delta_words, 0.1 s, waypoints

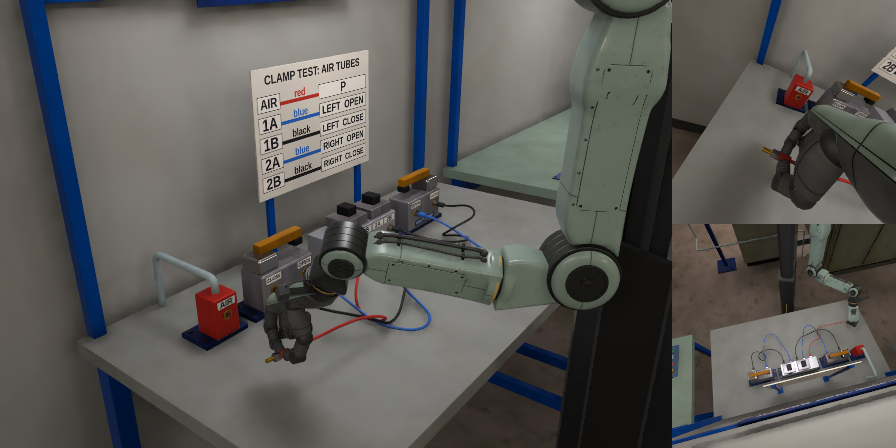R -102 623 908, -9 99 -14, -55 6 83, 0, tips 23 42 128, 25 67 130, 8 54 76, -13 52 68. Base. Camera 689, -1 38 92, 100 2 0

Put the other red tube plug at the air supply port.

R left 16 away 21 cw 13 tipright 1t503514494i502487492m500499501r500500500 B500500500
